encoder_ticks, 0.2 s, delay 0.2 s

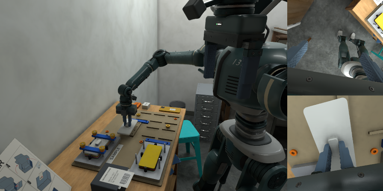R joints 83 53 -111 85 -92 63 -30, 484 -337 71, 0 0 -100, -89 45 0, 17. L joints 152 60 -111 104 -52 115 -133, 331 301 525, 0 0 -100, 0 -100 0, 110. Torso joints 491. Base. Camera 549 628 649, -16 -91 -39, -98 18 -3
2996,2651,782,3012,1003,2768,1702,17,3773,2725,790,3228,1460,3356,538,110,491,0,0,2048

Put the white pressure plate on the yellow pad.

3038,2612,799,3170,962,2832,1909,13,3773,2726,790,3229,1460,3356,538,110,491,0,0,2048
